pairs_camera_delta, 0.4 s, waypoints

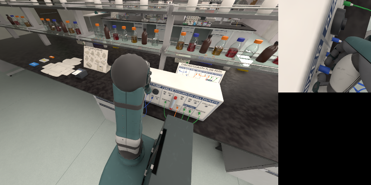R 44 -34 823, -34 -11 93, 60 74 31, 12, tips 17 28 106, 17 66 108, 6 44 73. Base. Head -66 46. Camera 1559, 0 -70 -72

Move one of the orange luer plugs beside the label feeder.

position x=+0 y=+11 z=-32 rotation rx=+0.2 ry=+0.0 rz=+0.2 grip=+1 thumb thumb_x=+0 thumb_y=-1 thumb_z=+0 index index_x=+0 index_y=+0 index_z=+0 middle middle_x=+0 middle_y=+0 middle_z=+1 | base forward=-1 left=+0 turn_left=+0.0 | head pan=+0.2 tilt=+0.0
